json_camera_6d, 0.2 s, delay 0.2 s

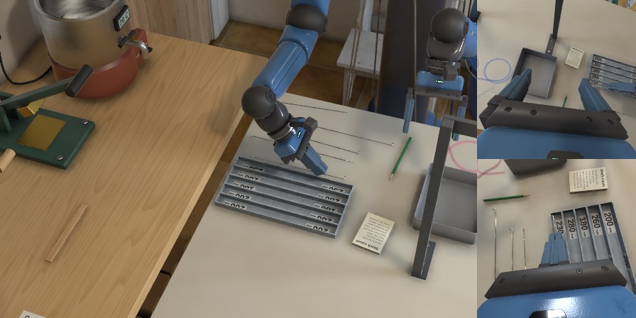R 186 22 1832, 64 66 40, -36 71 -60, 0. L 412 -60 1700, -12 97 19, -96 -16 22, 94. Camera 1453, -5 -66 -75
{"right": {"position": [0.186, 0.022, 1.832], "rotation": [0.681, -0.239, -0.692, -0.360, 0.714, -0.601], "gripper": 0.000}, "left": {"position": [0.412, -0.060, 1.700], "rotation": [-0.242, 0.156, -0.958, -0.963, -0.163, 0.217], "gripper": 0.094}}

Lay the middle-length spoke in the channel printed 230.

{"right": {"position": [0.185, 0.026, 1.833], "rotation": [0.682, -0.239, -0.691, -0.362, 0.711, -0.603], "gripper": 0.000}, "left": {"position": [0.412, -0.061, 1.700], "rotation": [-0.242, 0.156, -0.958, -0.963, -0.163, 0.217], "gripper": 0.094}}
